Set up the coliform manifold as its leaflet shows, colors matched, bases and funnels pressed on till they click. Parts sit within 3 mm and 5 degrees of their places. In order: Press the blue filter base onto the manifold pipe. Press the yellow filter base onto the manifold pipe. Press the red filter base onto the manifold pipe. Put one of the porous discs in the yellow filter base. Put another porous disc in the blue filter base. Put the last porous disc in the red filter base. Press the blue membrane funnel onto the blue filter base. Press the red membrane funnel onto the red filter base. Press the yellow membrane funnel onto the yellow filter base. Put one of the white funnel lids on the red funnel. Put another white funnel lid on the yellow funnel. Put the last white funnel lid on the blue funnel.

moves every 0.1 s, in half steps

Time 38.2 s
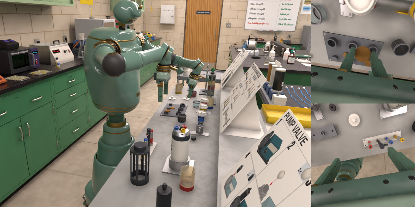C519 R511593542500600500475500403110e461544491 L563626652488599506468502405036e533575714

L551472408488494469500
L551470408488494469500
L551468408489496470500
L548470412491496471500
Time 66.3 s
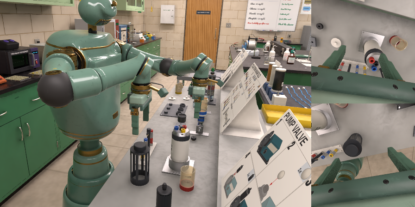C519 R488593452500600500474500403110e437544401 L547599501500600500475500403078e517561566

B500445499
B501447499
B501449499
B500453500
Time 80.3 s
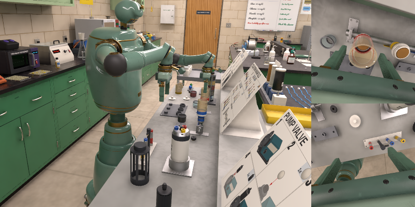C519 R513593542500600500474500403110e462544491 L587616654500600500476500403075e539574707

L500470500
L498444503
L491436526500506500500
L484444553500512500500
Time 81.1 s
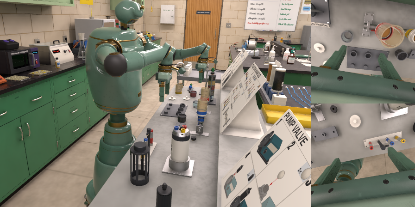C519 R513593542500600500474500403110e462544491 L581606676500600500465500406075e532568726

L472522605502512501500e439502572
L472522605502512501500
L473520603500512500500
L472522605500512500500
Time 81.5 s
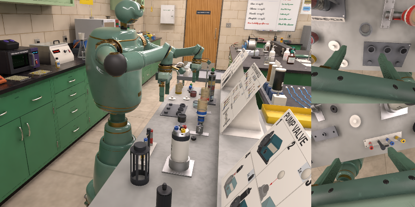C519 R513593542500600500474500403110e462544491 L576611699500600500456500410075e518567742

L472520605502510501500
L472520605502510501500
L473520603500512500500
L472522605500512500500
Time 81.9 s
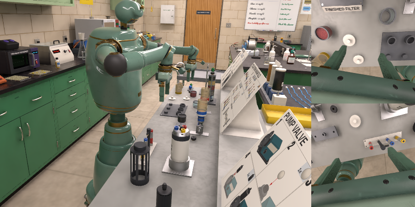C519 R513593542500600500474500403110e462544491 L570615722500600500449500414075e504558753

L473520603500512500500
L474520602500512500503
L474520602500512500500
L473518603500512500500
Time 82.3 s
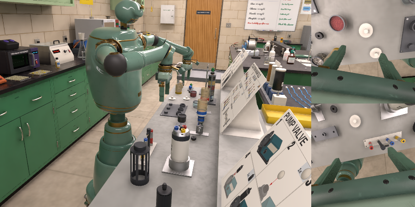C519 R513593542500600500474500403110e462544491 L564621744500600499441499419078e496543757

L472518605501512498500
L473520603501510498500
L473522603502510501500
L473524599502512501500
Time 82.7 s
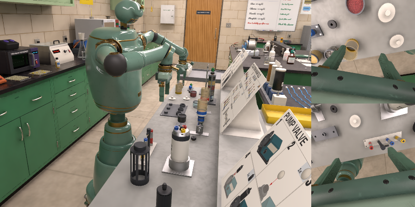C519 R513593542500600500474500403110e462544491 L558625767500600500435500424078e494537758

L480534572500512500500
L488542541500508500500
L494528515
L498510503503502500500
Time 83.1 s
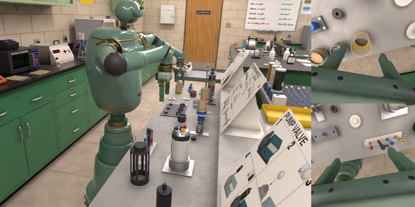C519 R513593543500600500474500403110e462544491 L555633778500600499431499428078e495543758

hold
hold
L500516503
L504532505
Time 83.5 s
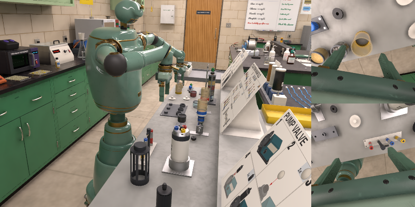C519 R513593542500600500474500403110e462544491 L555634779500600501430500428078e495544758

L502540504
L500542503
L500540500500500500500
L500534500
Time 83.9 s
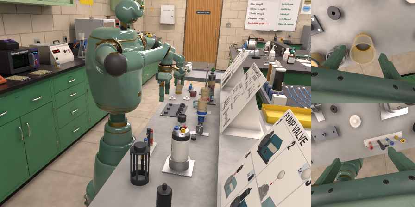C519 R513593542500600500474500403110e462544491 L556643779500600500430500428078e497552757

L500520500
L500506500
hold
L500498500500500500460
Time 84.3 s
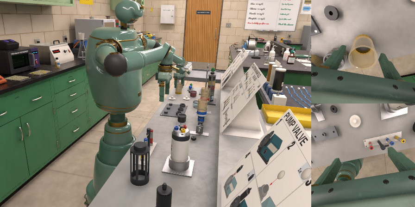C519 R513593542500600500474500403110e462544491 L556646779500600500430500428078e497554756

L500498500500500500460
L500500500500500500460
L497500500500500500490
L498494499500500500490
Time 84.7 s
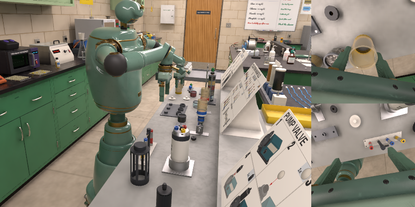C519 R513593542500600500474500403110e462544491 L556646779500600500430500428056e497554756

L498474496500498500490
L497450488
L487448456500496500500
L476458424500492500500
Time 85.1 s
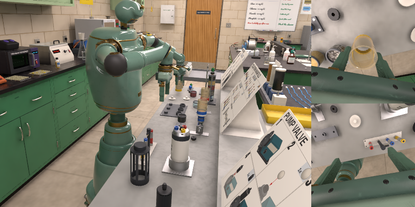C519 R513593543500600500474500403110e462544491 L555638775500600501432501427056e495544758

L467466405498490499500
L466470400497490500500
L467472398496492502500
L467472398499492502500
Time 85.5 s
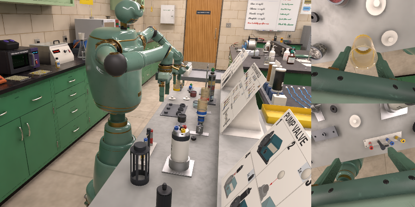C519 R513593542500600500474500403110e462544491 L548631754501600501437501422056e493528757

L469472399499490502500
L470470397497490500500
L476472397497492500500
L483472397499492502500
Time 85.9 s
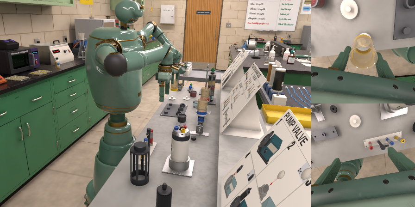C519 R513593542500600500474500403110e462544491 L541625732500600500443500418056e493520755

L490472397500490500500
L496474399498490499500e518532503
L502478411497492500500
L505482427499494502500e517572510
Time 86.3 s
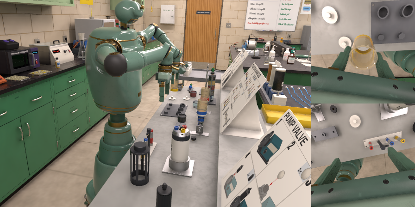C519 R513593542500600500474500403110e462544491 L540619711500600500448500414056e497526755

L507486436500496500500e506626516
L508486444500494500500e489694509
L512486452498494499500e499684484
L514488456500494500500e520626468
